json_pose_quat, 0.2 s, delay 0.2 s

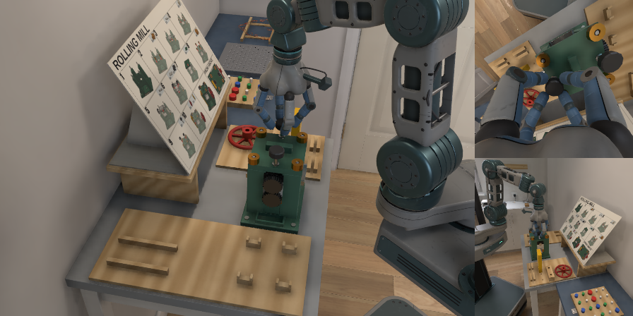R 460 166 198, -1 0 -100, 54 84 0, 33, tips 0 -27 157, 27 0 157, 0 25 157, -27 0 157. Base. Camera -187 835 849, 60 -49 -63, -63 -77 0
{"arm": {"position": [0.460, 0.166, 0.198], "rotation": [0.007, -0.284, -0.959, 0.000], "gripper": 0.033, "thumb": [0.000, -0.027, 0.157], "index": [0.027, 0.000, 0.157], "middle": [0.000, 0.025, 0.157], "ring": [-0.027, 0.000, 0.157]}, "base": [0.000, 0.000, 0.000]}

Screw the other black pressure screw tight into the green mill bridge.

{"arm": {"position": [0.458, 0.168, 0.199], "rotation": [0.006, 0.201, -0.980, 0.002], "thumb": [0.000, -0.026, 0.157], "index": [0.026, 0.000, 0.157], "ring": [-0.026, 0.000, 0.157]}}
